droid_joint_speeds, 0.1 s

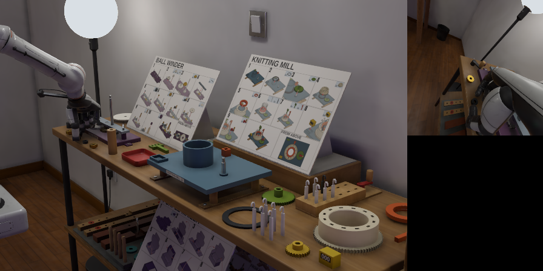R joints -12 -3 126 33 42 -86, 495 200 -2, -1 0 -100, 57 82 -1, 14, tips 25 42 155, 24 93 156, 9 62 102, -14 57 90, -30 55 80. Torso joints 289. Base. Camera -294 -1748 638, 54 79 -30, 82 -57 -2

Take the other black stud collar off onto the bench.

[0.00, -0.10, -0.08, -0.21, 0.16, 0.16, 0.89, 0.000, 0.000, 0.000, 0.000, 0.000, 0.000, 0.000, 0.000, 0.000, 0.002, -0.001, 0.013, 0.002, -0.008, 0.026, 0.000, 0.000, 0.000, 0.00]
